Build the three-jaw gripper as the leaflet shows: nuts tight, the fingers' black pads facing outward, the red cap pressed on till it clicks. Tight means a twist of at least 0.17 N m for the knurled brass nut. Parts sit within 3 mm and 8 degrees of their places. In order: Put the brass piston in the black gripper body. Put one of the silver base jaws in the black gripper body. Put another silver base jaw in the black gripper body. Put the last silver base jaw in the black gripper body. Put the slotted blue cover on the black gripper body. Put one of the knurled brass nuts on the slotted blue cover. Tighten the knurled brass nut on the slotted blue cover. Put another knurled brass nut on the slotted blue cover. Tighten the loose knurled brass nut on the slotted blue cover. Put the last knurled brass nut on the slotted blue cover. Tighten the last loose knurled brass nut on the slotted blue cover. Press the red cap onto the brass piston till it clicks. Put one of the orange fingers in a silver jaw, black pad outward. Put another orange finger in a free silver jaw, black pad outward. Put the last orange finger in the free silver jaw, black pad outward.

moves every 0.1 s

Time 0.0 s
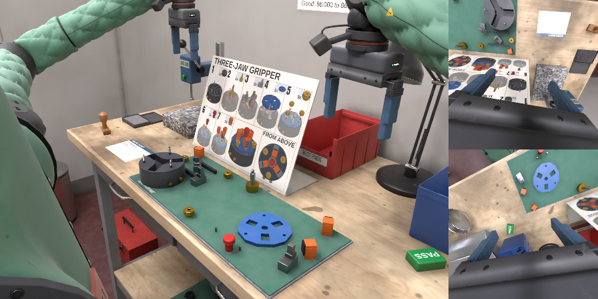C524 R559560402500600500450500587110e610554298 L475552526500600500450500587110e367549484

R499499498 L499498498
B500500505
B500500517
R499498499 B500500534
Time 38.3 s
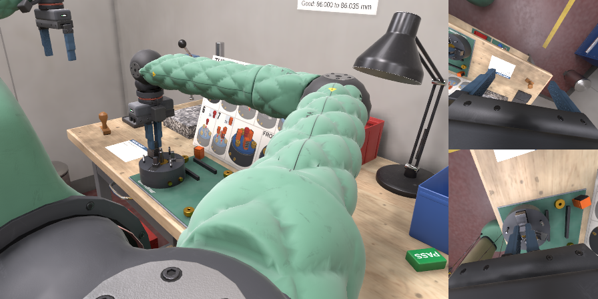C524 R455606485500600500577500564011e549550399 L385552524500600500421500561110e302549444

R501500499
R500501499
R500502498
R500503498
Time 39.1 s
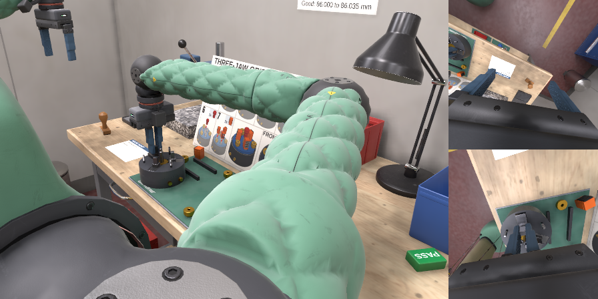C524 R455610485500600500577500564011e549552399 L385552524500600500421500561110e302549444

R500503498
R500502498
R500501498
R500501498
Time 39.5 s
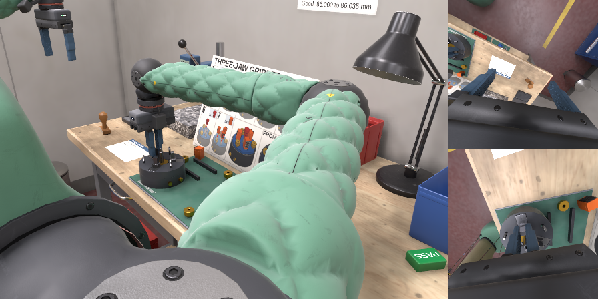C524 R455612485500600500577500564011e549553399 L385552524500600500421500561110e302549444

hold
hold
R500499499500500500514
R500499499500500500506
hold
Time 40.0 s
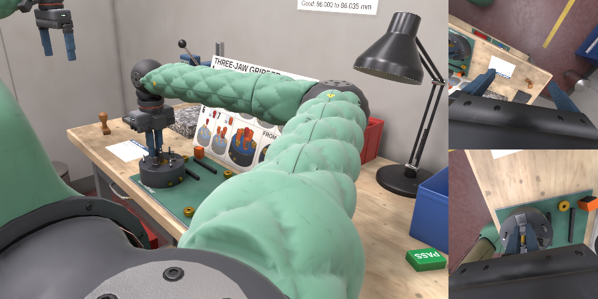C524 R455612485500600500577500564017e549553399 L385552524500600500421500561110e302549444

hold
R500493498 L504500494500501500500
R500482498 L511503486500503500500
R505472494500502500500 L521507476500506500495
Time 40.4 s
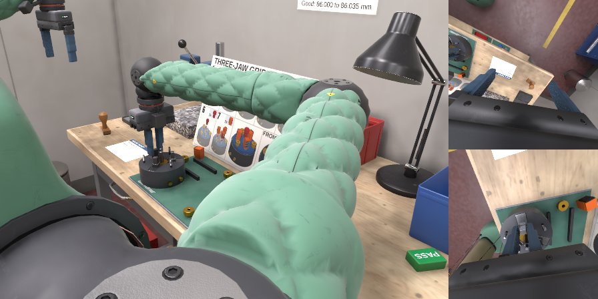C524 R455609485500600500577500564017e549552399 L387554522500600500422500563110e302549444

R513465488499506500500 L529512467500509500500
R524471480499511501540 L535514461500511500500
R534483471498515501540 L538516458500513500500
R540495468497517500540 L538516459500515500500
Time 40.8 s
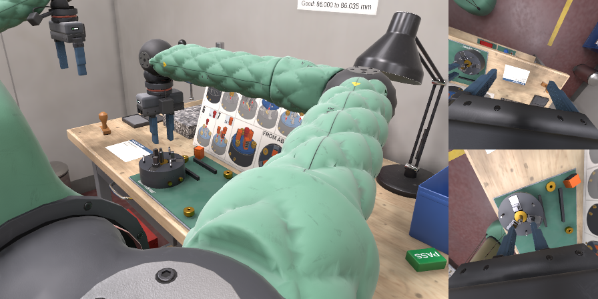C524 R464599478499600499585501552043e560547394 L401560507499600500433500574105e302550444

R538500469497519500540 L538516459500516499500
R534502470497519500540 L537516459500517499500
R534502470497519500528 L537517458499517499500
R534501471497519500500 L538517458499518500500
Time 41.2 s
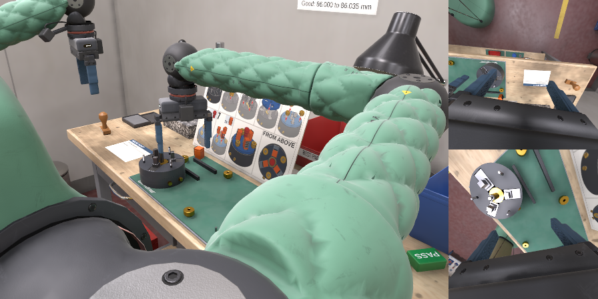C524 R479600465498600495596503527110e575547384 L416568490500600500452500588105e305553447

R533501472497519500500 L538516458500518500500e522518519
R534502472497519499500 L539516458500519500500
R535502470497519499500 L539517457500519499500
R535502470497519499500 L538517458499519500500
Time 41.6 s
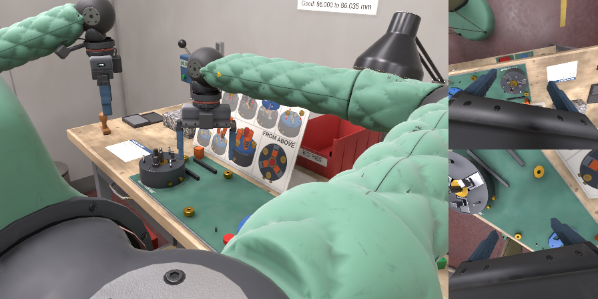C524 R493601454497600492600503500110e589548373 L432575473500600501477499597105e315561455

R537501469497519499500 L537517458499519500500e532520522
R540501466497519499500 L539517458500519500500e534514523
R542502464497517499500 L538516459500518499500e534507521
R544504464498513499500 L538516457500519500500e540510523
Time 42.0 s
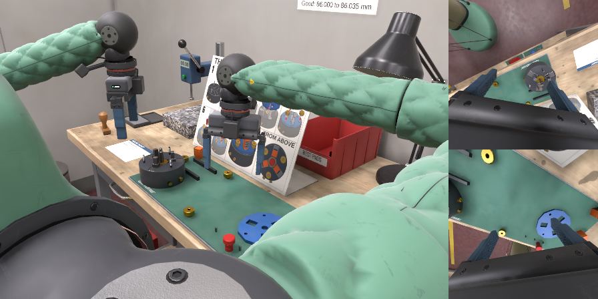C524 R510602440496599489596501473110e602549358 L448583456500600500505500600105e329567464

R543505465 L537516458500518500500e541507523
R538512468 L538517459500517500500e544503523
R530523475 L537516459499517500500e548502521
R519531484 L538517458499516500500e551507521
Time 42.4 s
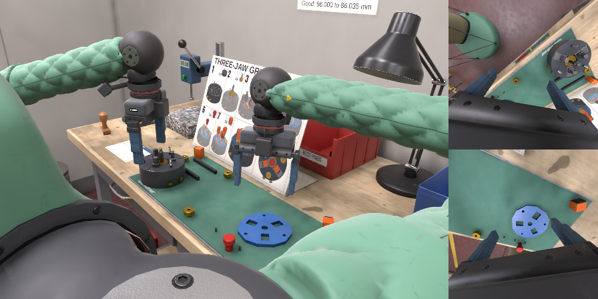C524 R524606429496599489595500468110e613552341 L461589441500600501527499596105e348568473

R508533493 L537518459500515499500e554505518
R501527498 L538517459500514499500e558507517
R499517500 L538515459500512499500e560502515
R499510499 L538517457500510500500e562500514
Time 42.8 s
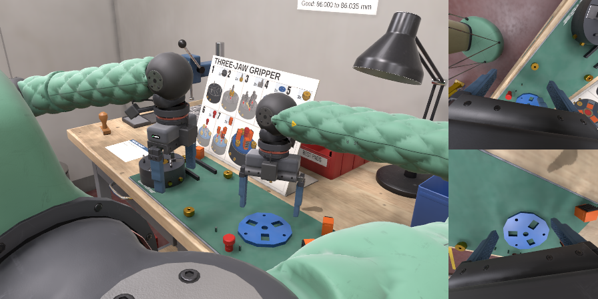C524 R527620427496599489595500468110e614558339 L479598422500600501548499588105e372570480

R501503498 L537516458500506500500e563505509
R501500498 L538516457500503500500e566515505
L538517457e567519500
L537518460e562518497
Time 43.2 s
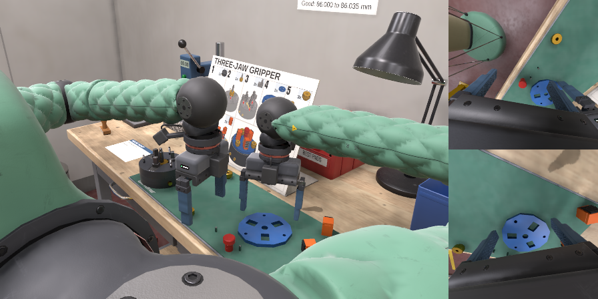C524 R528621426496599489595500468110e614559339 L494606405500600501553499585105e400573483

L535520461e558502497
L528522468e545498496
L520523477
L511521486499500499500
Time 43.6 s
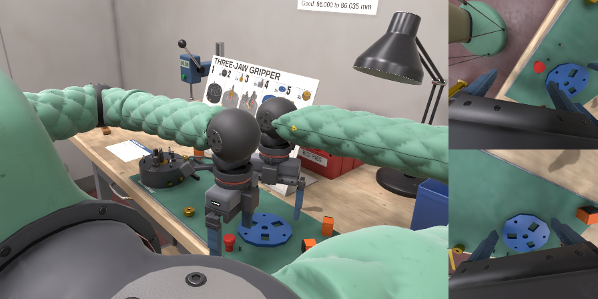C524 R528621426496599489595500468110e614558339 L507616392499600501553500585105e421575481

L504516495
L500510499
L499505500
hold
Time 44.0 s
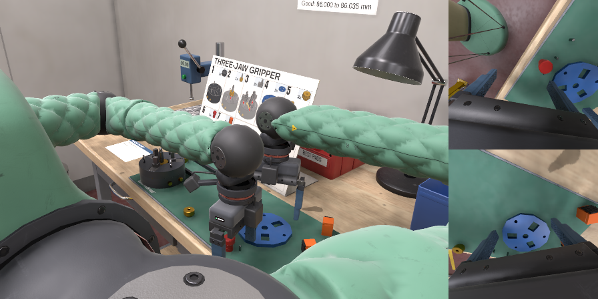C524 R527621426496599489595500468110e614558339 L508621391500600500553500585105e421578480

L500499499
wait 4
R499499499
L499498498
R498499500
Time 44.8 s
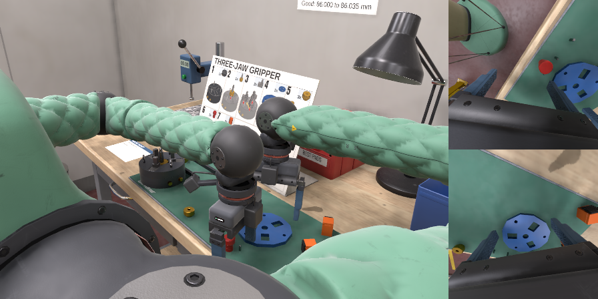C524 R527621426496599489595500468110e614559339 L508621391500600500553500585105e421578480

hold
hold
hold
R500502499 L499503500500501500500
R499505499 L498507501
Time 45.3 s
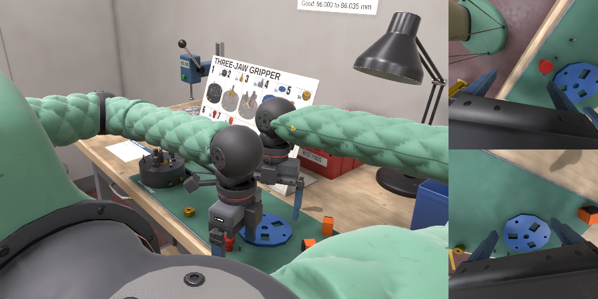C524 R527621427496599489595500468110e614559340 L507621391500600500554500584105e421579480

R499507499 L499509502
R499507499 L500508501
R499506498 L500506500
R499504497 L501504500
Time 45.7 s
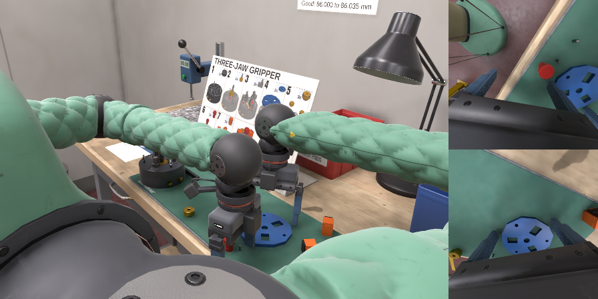C524 R527625427496599489595500468110e613561340 L507625392500600500554500584105e419581480

R499502496 L501501501
R499500496 L501500501
hold
hold
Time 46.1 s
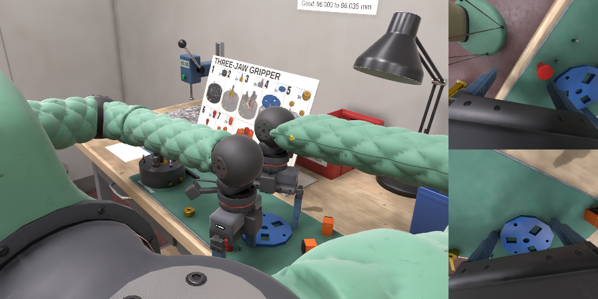C524 R527626426496599489595500468110e614561339 L508626393500600500554500584105e419581480

R499499499499500500460
R499499499499500500460
R499499499500500500460
R500498499
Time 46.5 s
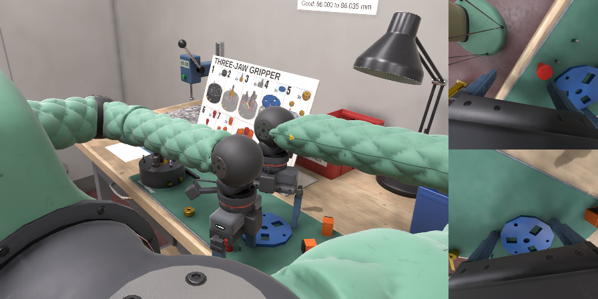C524 R527626426496599488595500468110e613561339 L508626393500600500554500584105e419581480

hold
hold
R499499499500500500490
R499499499500500500490
R499499499500500500490
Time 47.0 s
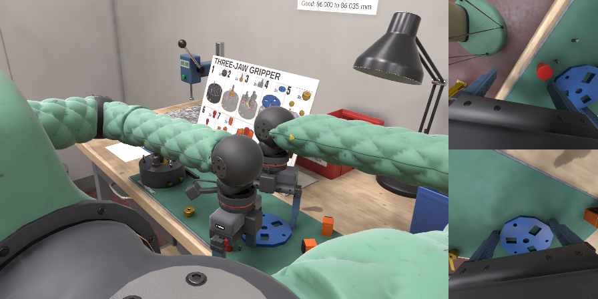C524 R527626426496599488595500468104e613561340 L508626393500600500554500584105e419581480

L501499501
L502499502
L502499503
L502499503
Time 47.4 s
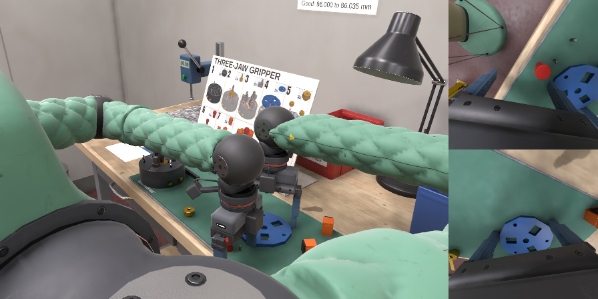C524 R527626426496599488595500468104e613561340 L508626393500600500554500584104e419581480

hold
hold
hold
R499488497 L501488501
R499476497 L501476501
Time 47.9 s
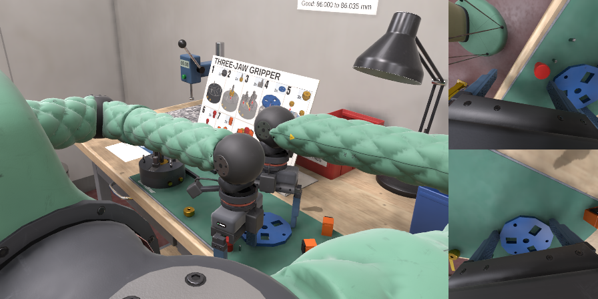C524 R527625426496599489595500468104e613561339 L508625394500600499554501584104e419580480

R499464497 L501465501
R497461498 L500461501
R492461502 L494461506
R486466508499501500500 L487466513501501500500
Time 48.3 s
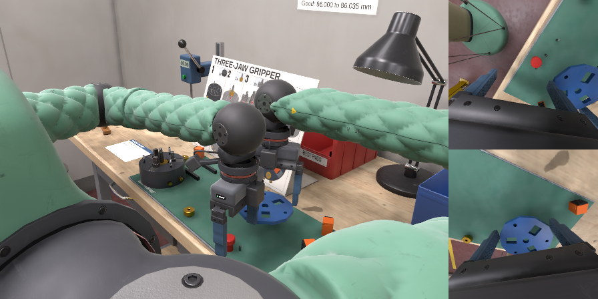C524 R526610427496599489595500468104e613553341 L508610394500600499554501584104e420572481

R478475517499502500500 L478475522501502500500
R472484523499502500500 L471484528501503499500
R468491525499503500500 L467490531501503499500e441490505
R468493525500503500500 L467493532501503500500
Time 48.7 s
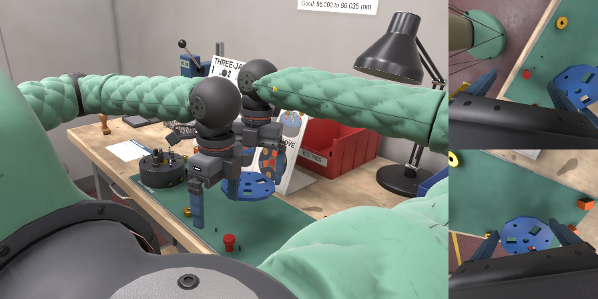C524 R517603436496599488593499464104e606550352 L497603404500600499558500582104e402567484

R468494525500503501500 L467494532501504500500
R469494525500503501500 L467494531501504500500
R469495524500504501500 L468494531501503499500
R469495525500504501500 L467494532501503500500
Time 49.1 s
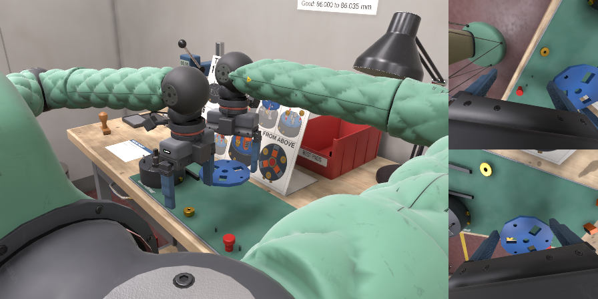C524 R506602446496599489592500460104e596549365 L485602416500600499562501579104e378564482

R469495525500504501500 L467494532501504500500
R469494525500504500500 L467495532501504500500
R469494524500503500500 L468495531502504499500e443491483
R468494525499503501500 L467494531502504499500
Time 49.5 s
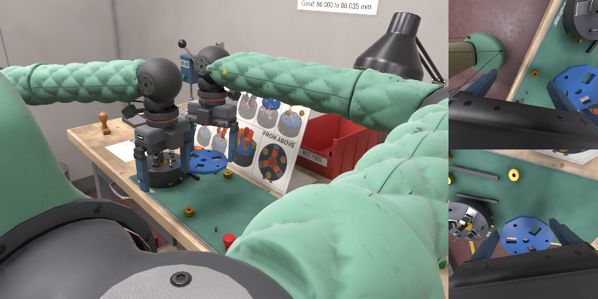C524 R492600459495599490588499453104e585548376 L469601430500600499567501575104e354561477

R469495524499504501500 L468494531501504500500
R469495525500504501500 L468494532501504500500
R469494525500503501500 L468494532501504499500
R469494525500503501500 L468494531501503499500
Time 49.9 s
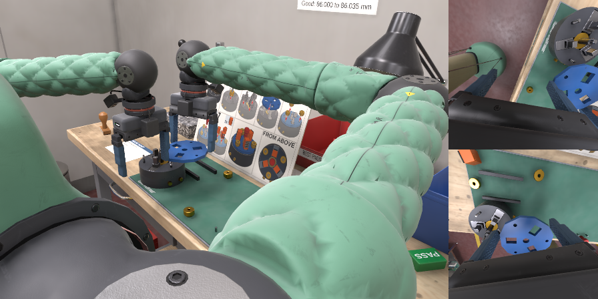C524 R482599469494599489586500449104e572547386 L457599442500600499571501571104e334557468

R468496524500503500500 L468496531501503500500
R469497524500502500500 L470497530502503500500
R472501522500502500500 L473501527
R476505518500502501500 L477504523502502499500
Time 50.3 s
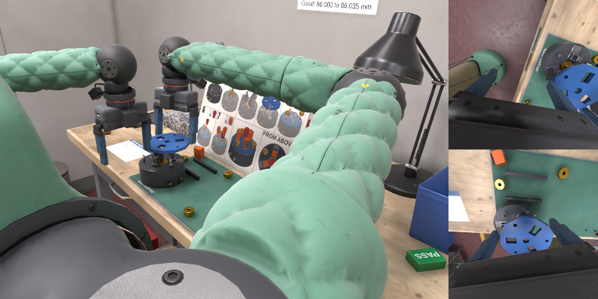C524 R469599482494599490583499445104e559547395 L443599456500600499574501567104e318555458

R484508510 L485508515
R492508504 L494508508
R496505499 L499505503501500500500
R498501497500500500500
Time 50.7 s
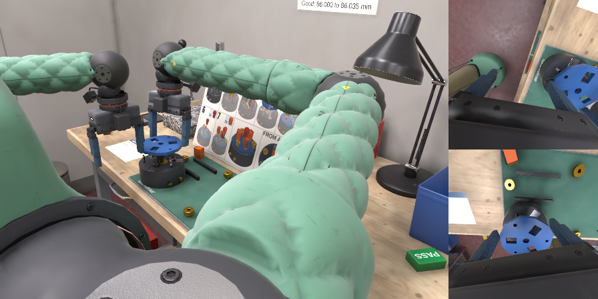C524 R465602486493599490583500444104e554549397 L438603460500600499575501566104e313554454

hold
R498498497
hold
hold
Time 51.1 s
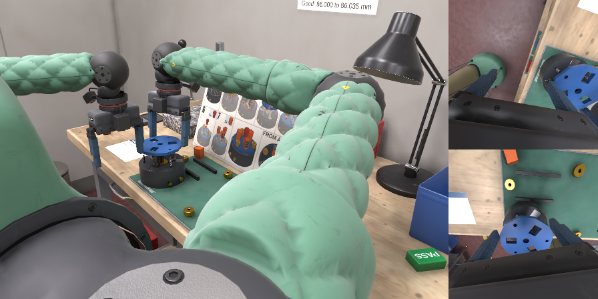C524 R464602486494599490582500443104e554548397 L438603460500600499575501566104e313554454

hold
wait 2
R499499496 L502497499
R499499495500500501500 L502498499
R499500496
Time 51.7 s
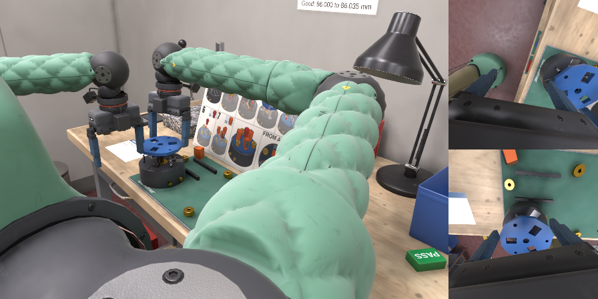C524 R465603486494599491582500443104e554549397 L438603460500600499575501566104e313554454

R499501497 L502500500
R499503497 L502502500
R498503496 L502503500
R498503496 L502502500
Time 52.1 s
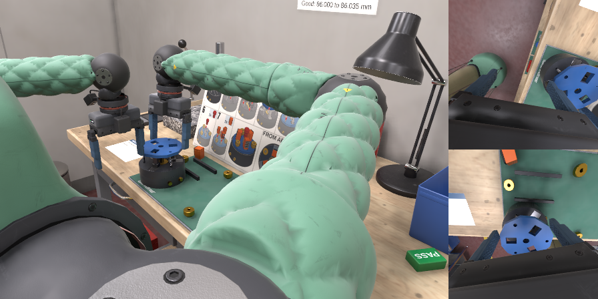C524 R465604486493599491582500443104e554550397 L438604460499600499575501566104e313555454

R498501497 L502500500
L502499500
hold
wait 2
R498498496 L501498500
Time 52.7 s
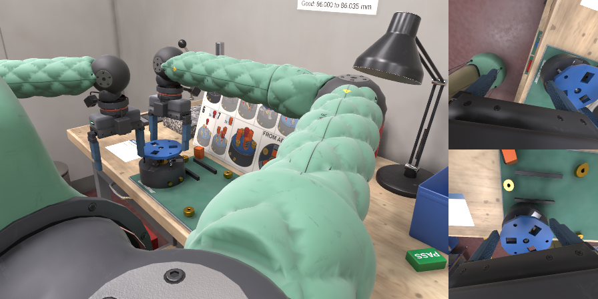C524 R465605486493599491582500443104e554550397 L438605460499600499575501566104e313555454

R498499496499500500500 L501499500
R498500496 L501500500
R498500497 L501500500
R498500497 L502500500
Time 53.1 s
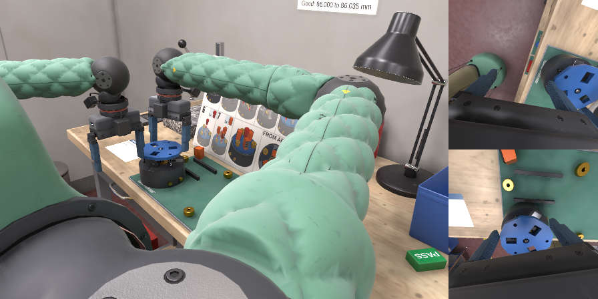C524 R465606486494599490582500443104e554550397 L438606460500600499575501566104e313555454

R498500497 L502500500
R498501497 L502501500
R498501497 L501501500
R498501496 L501501500
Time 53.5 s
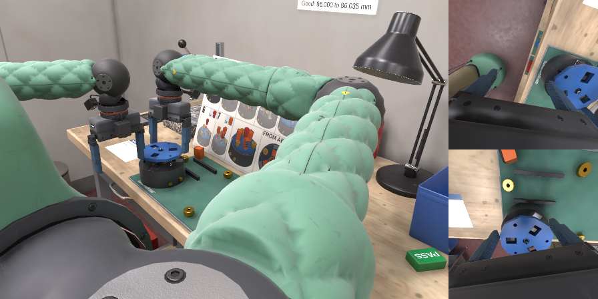C524 R465607486494599490582500443104e554551397 L438607460500600499575501566104e313555454

R498501496 L502501500
R499502497 L502502500
R499502497 L502502500
R498503497 L501503500
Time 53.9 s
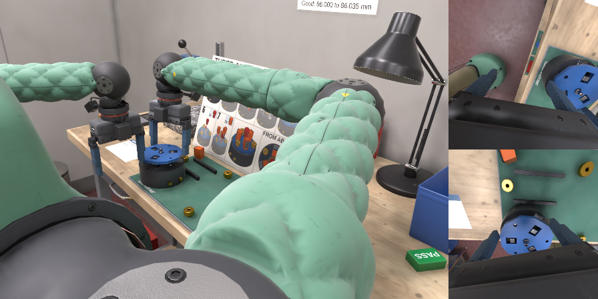C524 R465609486494599490582500443104e554552397 L438609460500600499575501566104e313555454

R498503497 L501503500
R498503497 L502503500
R499503497 L502502500
R499502497 L502502500e503498502
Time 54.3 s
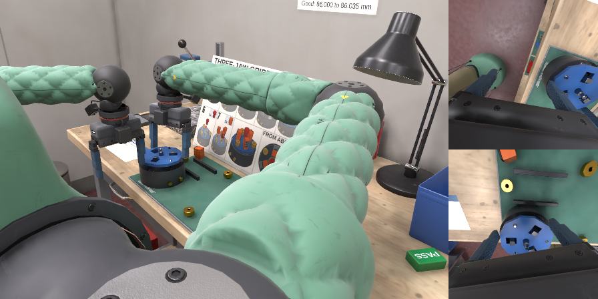C524 R465611486494599490582500443104e554553397 L438611460500600499575501566104e313556454

R498502497 L502501500
R498502497 L502501500
R498502496 L501502500
R498502496 L501502500
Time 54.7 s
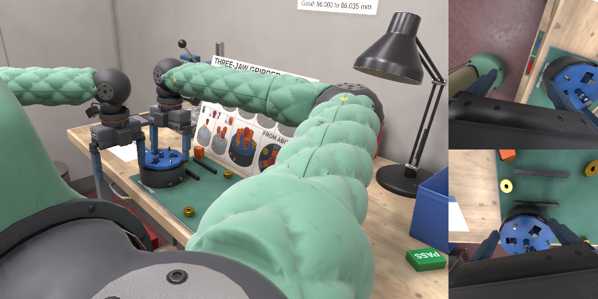C524 R465612486494599490582500443104e554554397 L438612460500600500575501566104e313555454

R498502497 L502502500
R498501497 L502501500
R499500497 L502500500
hold
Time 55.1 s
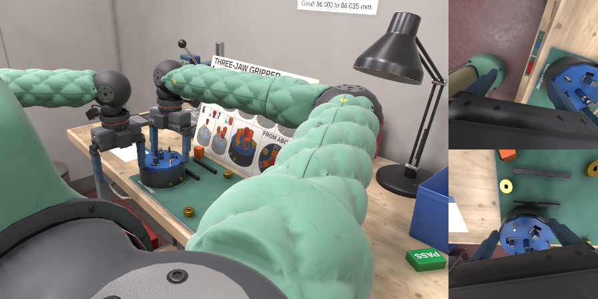C524 R465613486494599490582500443104e554554397 L438613460499600500575501566104e313555454

hold
L501498499
R498499497499499501514 L499498498
L498498497
R499498497500500500500 L497498496
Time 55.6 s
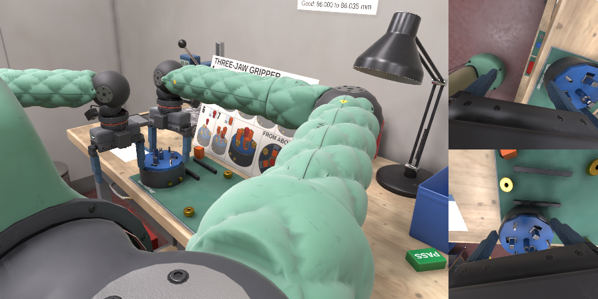C524 R464613485493599490583500444110e554555397 L437613459500600500575500566105e312555453

R501498499 L496496495
R502498500 L496494494
R502498500 L496490494
R502495501 L495487496
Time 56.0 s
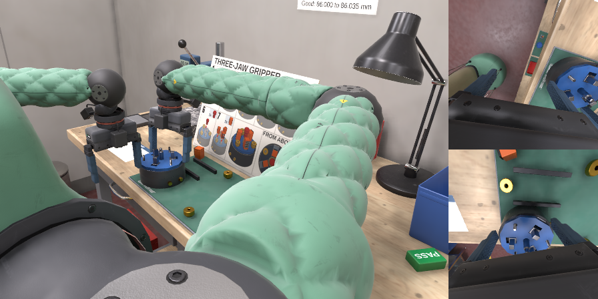C524 R465613486493599490582500443110e554554397 L436611457500600500575500566105e310554452

R502486500 L492488504
R501477499500499500500 L488489513
R505468497501492500500 L482488523
R511466496502483501460 L476485530
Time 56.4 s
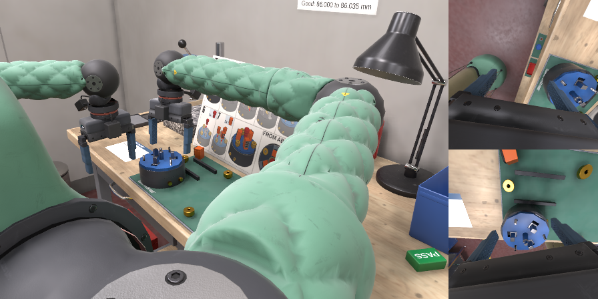C524 R465606486494599490585500447110e554550397 L431607463500600500575500566105e306552448

R522474495503474502460 L472483535
R528488493503467502460 L471482537
R531497493503462502460 L471482539
R528499494503462502464 L472483538
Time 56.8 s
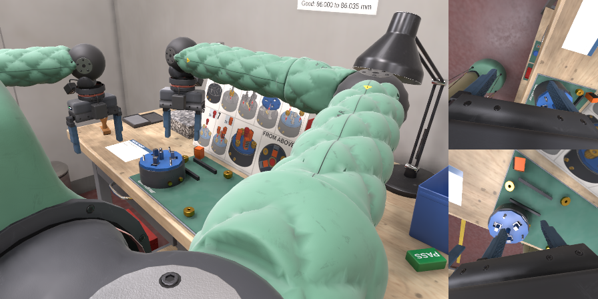C524 R476599484495600492599504489070e562547392 L419600479500600500575500566105e299549441

R526501494503462501500 L470482538501500500500
R525501494504462501500 L470482538
R525501493503462501500 L471483535
R525501493503463500500 L475484532
